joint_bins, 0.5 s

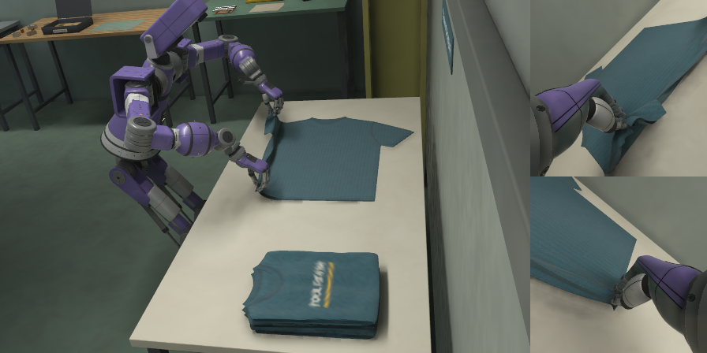R joints 110 71 -106 112 -136 46 -118, 511 -302 850, 0 -1 -100, 100 0 0, 0, tips 15 38 125, 22 51 126, 2 49 125, -12 47 122. L joints 101 66 -84 128 51 -62 52, 470 180 918, -1 0 -100, -95 31 1, 0, tips 16 -37 125, 22 -50 126, 8 -51 126, -12 -47 122. Torso joints 414. Base. Camera 1028 -1932 1858, -25 83 -50, 97 22 -13

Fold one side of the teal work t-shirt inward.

136 125 120 124 135 127 125 0 128 128 128 128 128 128 128 128 128 128 128 128 132 124 130 122 133 124 127 0 128 128 128 128 128 128 128 128 128 128 128 128 129 128 128 128
